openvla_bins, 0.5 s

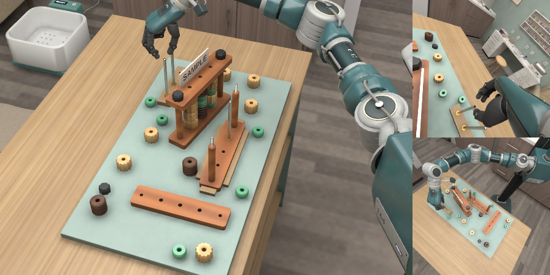R -116 -232 1433, 0 69 72, -97 17 -17, 21, tips 15 29 124, 23 65 126, 6 65 125, -10 40 66, -21 39 59. Base. Camera 1064, 0 -69 -72

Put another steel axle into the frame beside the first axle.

130 148 149 130 129 129 11 128 132 128 128 122 128 128 122 128 128 128 128 128 128 128 128 128 128
